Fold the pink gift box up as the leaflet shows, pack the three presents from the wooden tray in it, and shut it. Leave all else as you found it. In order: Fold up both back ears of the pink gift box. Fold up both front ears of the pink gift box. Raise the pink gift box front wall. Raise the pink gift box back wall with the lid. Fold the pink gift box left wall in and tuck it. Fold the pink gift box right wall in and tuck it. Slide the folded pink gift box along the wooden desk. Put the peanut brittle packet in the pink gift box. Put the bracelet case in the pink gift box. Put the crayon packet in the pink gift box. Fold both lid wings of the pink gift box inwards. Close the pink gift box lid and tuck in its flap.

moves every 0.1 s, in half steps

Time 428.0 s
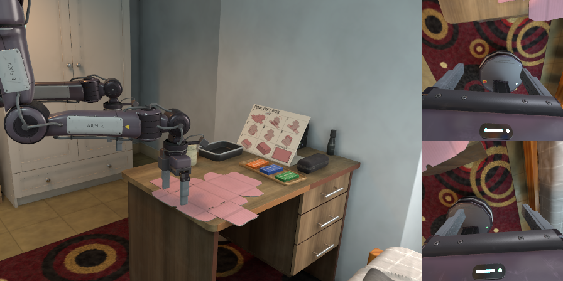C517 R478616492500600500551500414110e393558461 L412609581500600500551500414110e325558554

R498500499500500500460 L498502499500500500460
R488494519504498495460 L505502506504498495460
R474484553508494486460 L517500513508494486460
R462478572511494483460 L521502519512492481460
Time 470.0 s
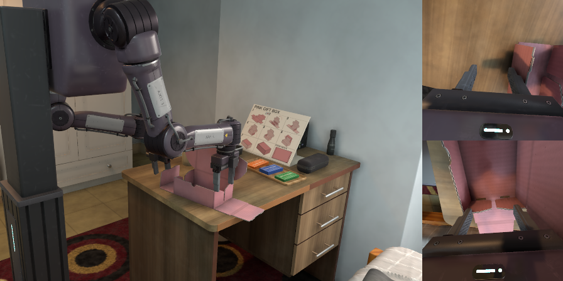C517 R517635555501600500560499580079e473571482 L456647602510599514580500440059e375575548

L489530508
L493528505
L500520500
L509512496
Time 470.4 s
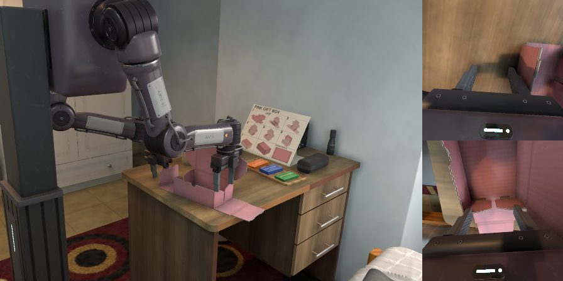C517 R517635555501600500560499580079e473571482 L454652603510599514580500440059e376575548

L515506490
L513504489
L511504492
L508494493
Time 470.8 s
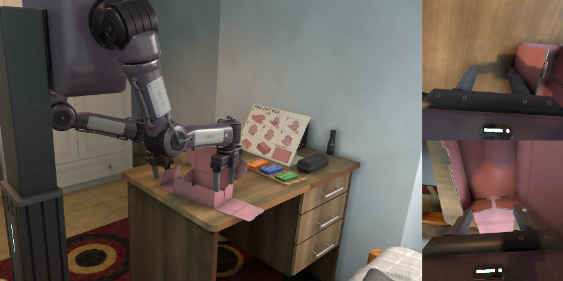C517 R517635555501600500560499580079e473571482 L456652602510598514580500440058e377575549

L509484491
L509478491
L512474491
L516470488
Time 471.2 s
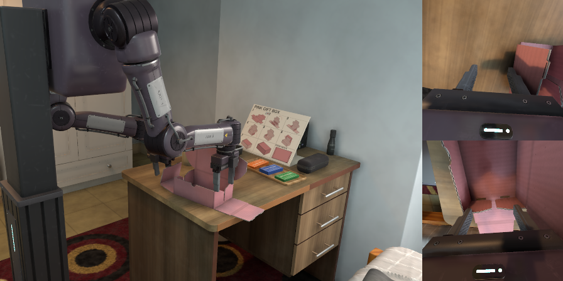C517 R517635555501600500560499580078e473571482 L457647601510599514580501440058e376575549

L519468485
L524470481
L527472480
L529474477
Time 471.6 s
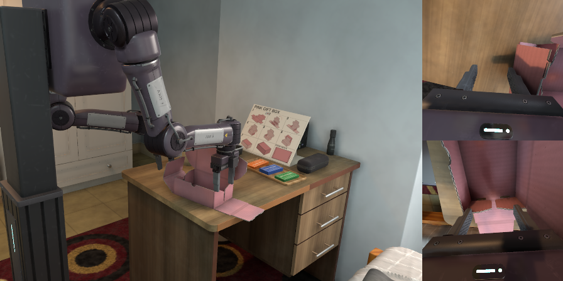C517 R517635555501600500560499580079e473571482 L460639599510599514580500440058e376575551

L531478476
L534484475
L534490475
L532494474
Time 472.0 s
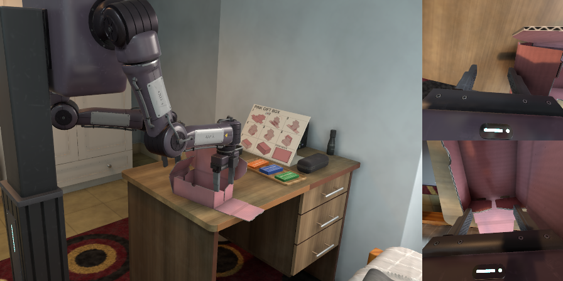C517 R517635555501600500560499580079e473571482 L467635594510598514580500440059e379575554

R496524491499500502500 L529494477
L517486486
L505478496
L505478496
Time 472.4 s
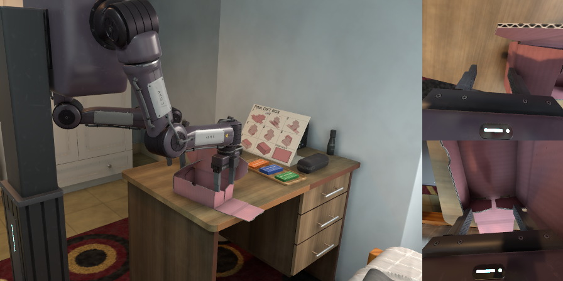C517 R517635554501600501560499580079e473571481 L471631591510598514580500440059e381575556

L511486492
L522498485
L530506478
L531514476
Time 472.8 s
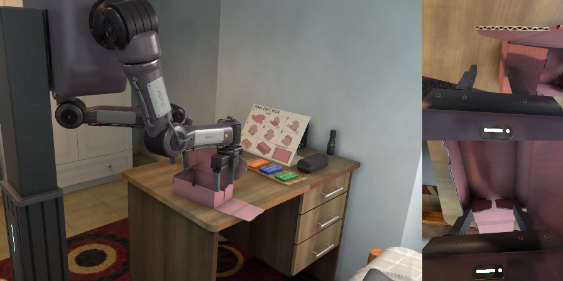C517 R517635555501600500560499580079e473571482 L475630588510598514580500440059e384574557

L529520477
L517516486
hold
hold
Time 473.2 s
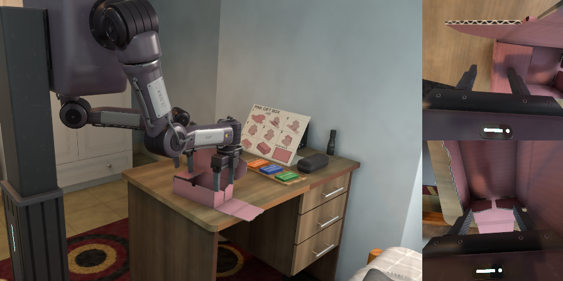C517 R517635555501600501560499580079e472571482 L479632585510598514580500440059e387574556

L511518492
L521534486501500498497
L522534494512500491500
L518528505523500483494
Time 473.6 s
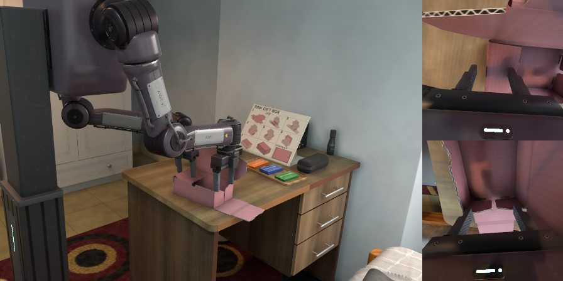C517 R517635555500600501560499580079e472571482 L482637583513598517580500440060e388574556

L516526513527500480500
L516526516527500480494
L516526516528500479500e490498527
L515524519528500479500
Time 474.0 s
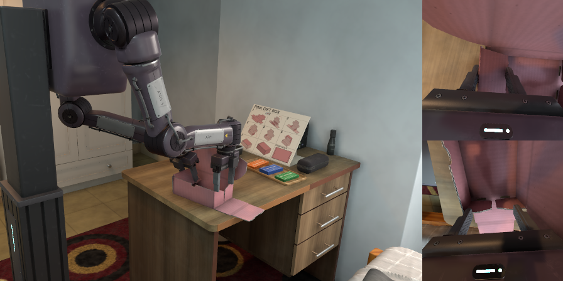C517 R517635555500600501560499580079e472571482 L486642586528589536580500440049e385574560

L511516522529500480500
L508506518527500483488
L500502512519500494500
L494502511513500505489
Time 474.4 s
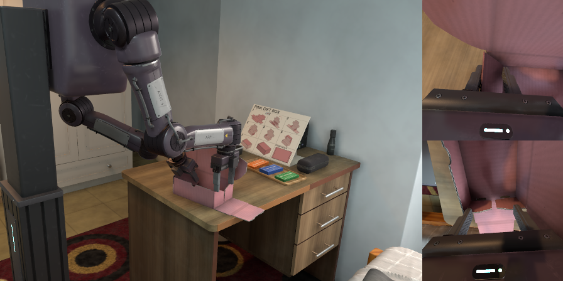C517 R517635555500600501560499580078e472571482 L487643589537577552580502440037e385573563

L493504510511500513500
L491506509512498516490
L489506512513498518490
L489506512511500517490
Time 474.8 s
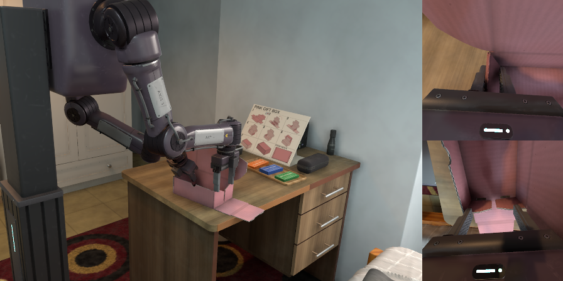C517 R517635555500600501560499580078e473571482 L486643591530576558579515440024e390573564

L490506510508498511500
L493510510
L493518508
L494524506
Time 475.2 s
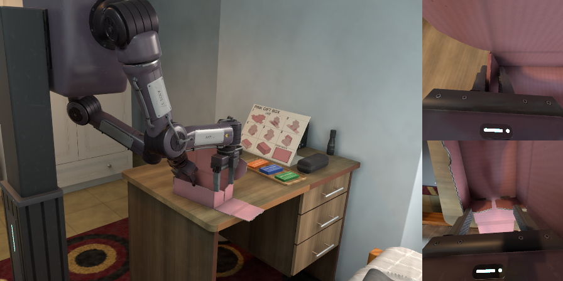C517 R517635555500600501560499580078e473571482 L485644591527575560578519440021e392572564

L497530505
L497536505502500505492
L499534502
L497534501
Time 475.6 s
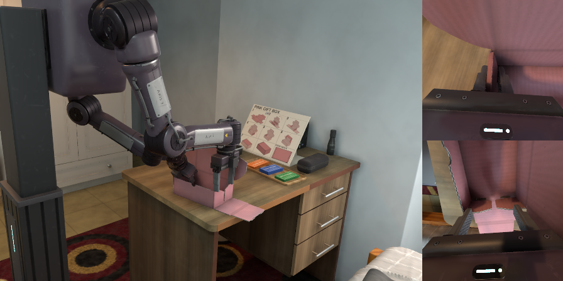C517 R517635555501600501560499580078e473571482 L485646592527575560578519441019e393572563

L497538501
L497540501503500504511
L497540501
hold
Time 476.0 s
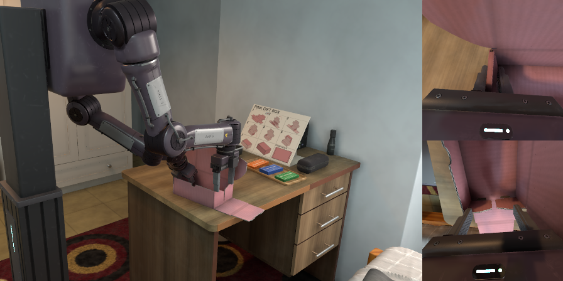C517 R517635555501600500560499580078e473571482 L485647592527576559579518441019e393572562

hold
hold
hold
hold
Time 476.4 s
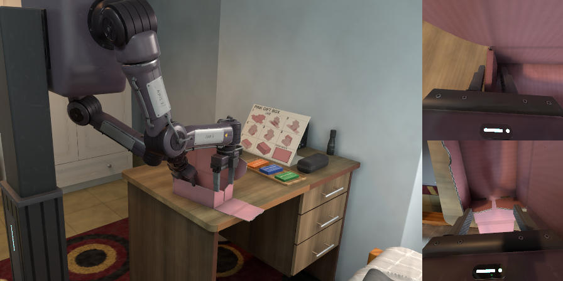C517 R517635555501600500560499580078e473571482 L485648592526577558578519440029e393572562

hold
R499504493
R504488489499502502500
R515484481502516501500
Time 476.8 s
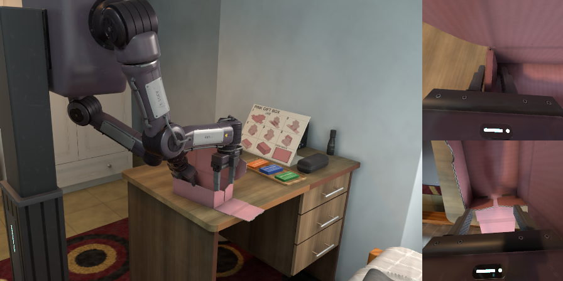C517 R518633553500600500562500579079e471571482 L485648592525578558578519440029e393572562

R523492474504530500500
R526500469504536500500
R529502468504536500460
R530504471504536500460
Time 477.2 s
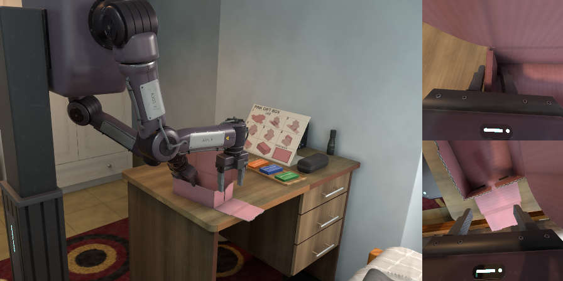C517 R523633546500600504581498559079e468573479 L485648592526577558578519440029e393572562

R530506473504538500460
R534508475504538500500
R535512478504536502466
R536514481502536501500
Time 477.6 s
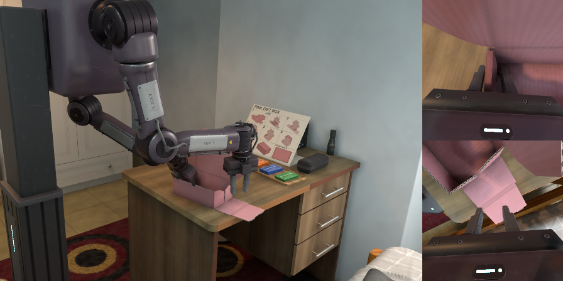C517 R531634540500600507594497534030e467573477 L485648592526577558578519440029e393572562

R536514483503536499500
R537514482504536500500
R537514482504536500500
R538514484504538500500
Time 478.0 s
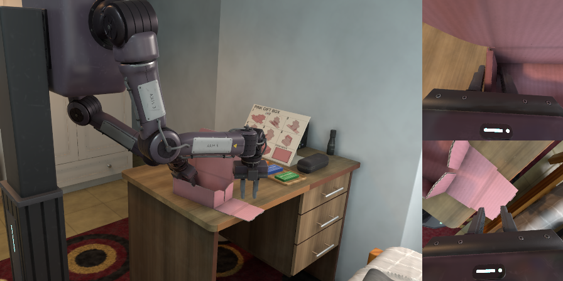C517 R539636536503600510600497506029e469573476 L485648592526577558578519440029e393572562

R538516484504538500500
R537516482504536500500
R537514482504536500500e500500504
R536516483504536500500
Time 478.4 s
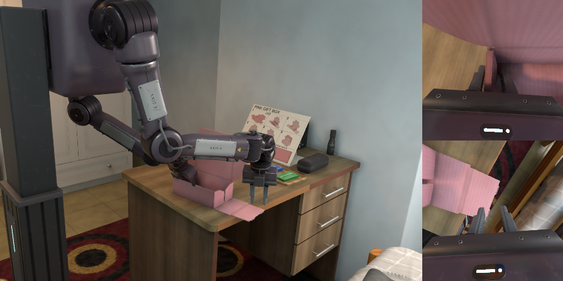C517 R547639532505599512597498477029e471572476 L485648592526577558578519440029e393572562

R533522486504536500500
R527530488503538499500
R518536492503538499500
R511542497504536500500
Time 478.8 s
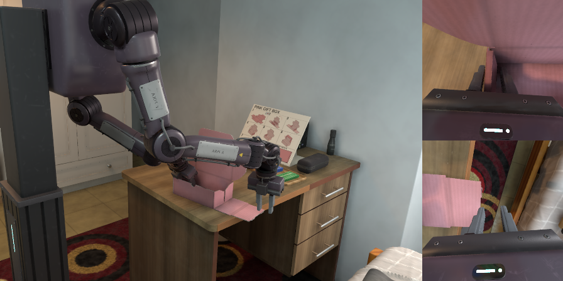C517 R552645529508599513587499450029e472572477 L485648592526577558577519440029e393572562

R504542500504534500500
R501534503503520499500
R499526502
R500516500
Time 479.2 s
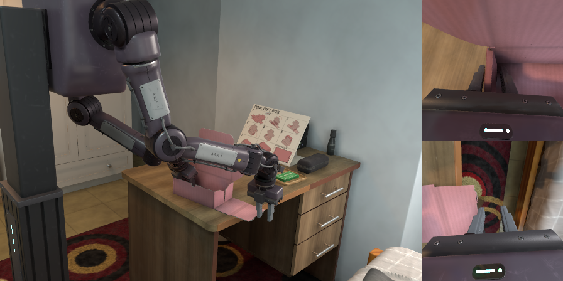C517 R552652529510598514580500440029e473572478 L485648592526578558577519440029e393572562

R502506501500500500500
hold
R500504500
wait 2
R499504502
R497504501
hold
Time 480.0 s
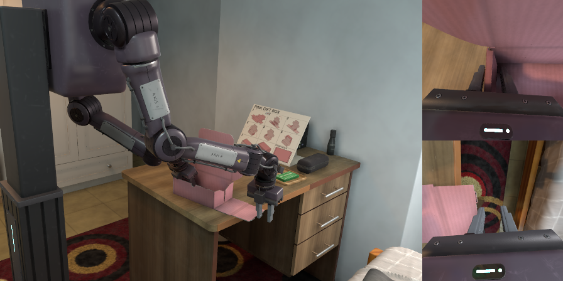C517 R552652529510598514580500440029e473572478 L485648592526577558577519440029e393572562

hold
hold
R497500510
R493500517
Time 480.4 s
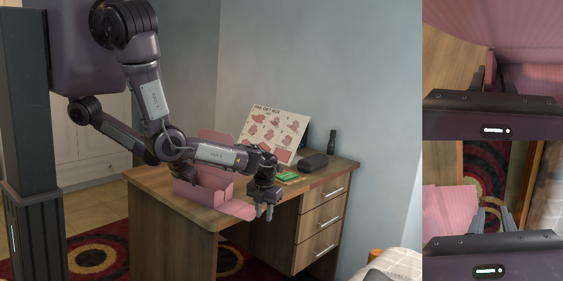C517 R551652530510599514580500440029e473572478 L485648592526577558577519440029e393572562

R495500513
R497498510
R495490509 L498526504508498498500
R493482508
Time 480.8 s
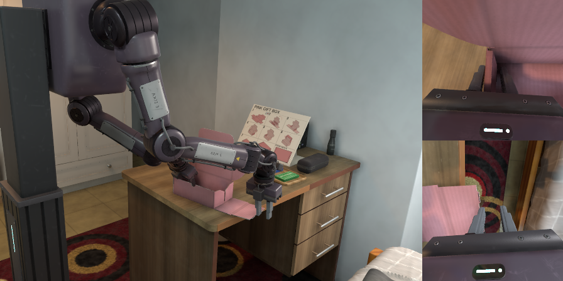C517 R551649531511599513580500440028e472572478 L485648592525577558578520440029e393572562

R493476510
R489472512
R484468516
R482472517
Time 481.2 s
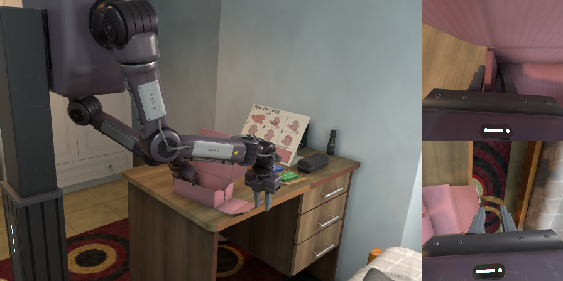C517 R550642532511599513580500440028e470573478 L485648592525577558578520440029e393572562

R493498508
R508524498
R516536491
R517538489
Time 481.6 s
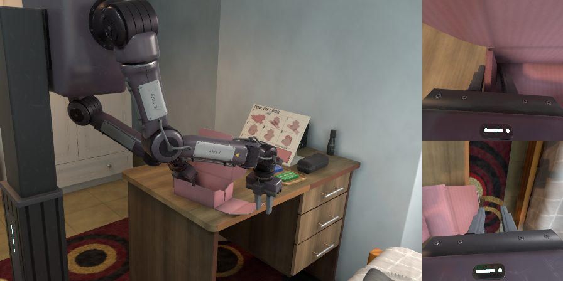C517 R552646531510599514580500440029e471572478 L485648592525577558578520440029e393572562

R511536492
R503530499
R496516507
R491502509
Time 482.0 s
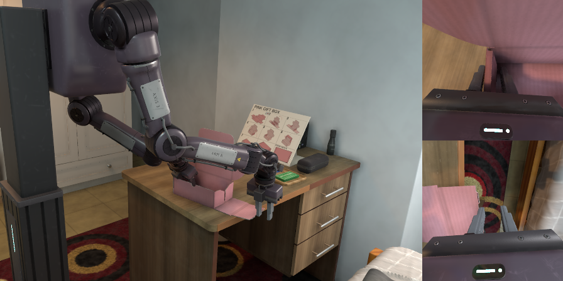C517 R552651531510599514580500440029e473572479 L485648592525577558578520440029e393572562

R489486508
R485472510 L498526504
R480466516
R472466521
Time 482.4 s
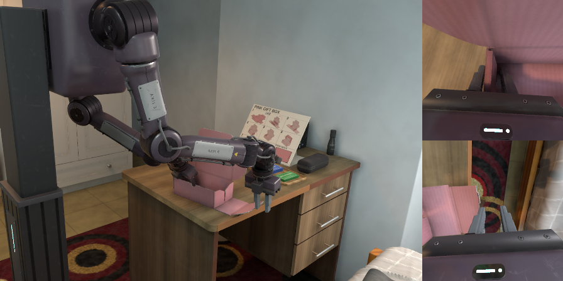C517 R550643532511598514580499440028e470572478 L485648592525577558578520440029e393572562

R465470527
R460476531
R457486533
R453496536
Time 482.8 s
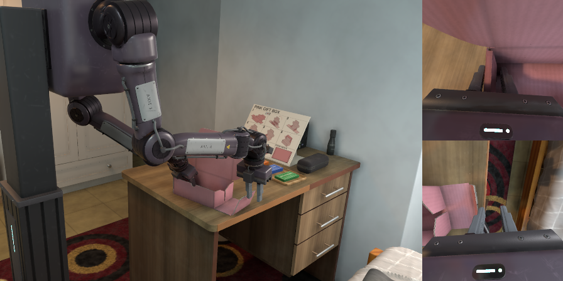C517 R542637538511598514580500440029e465573477 L485648592526577558578519440029e393572562

R457502533
R465508527500500500531
R494522506
R522538485
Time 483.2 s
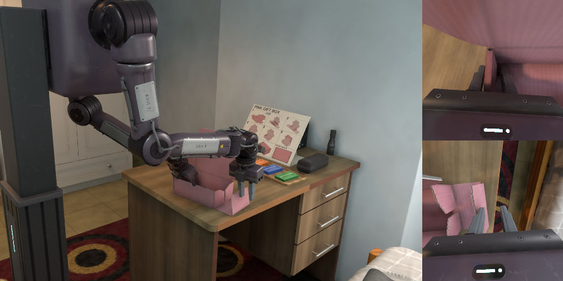C517 R538640541511598514580500440029e463574477 L485648592525577558578520440029e393572562

R528544481
R522538485
R511532492
hold
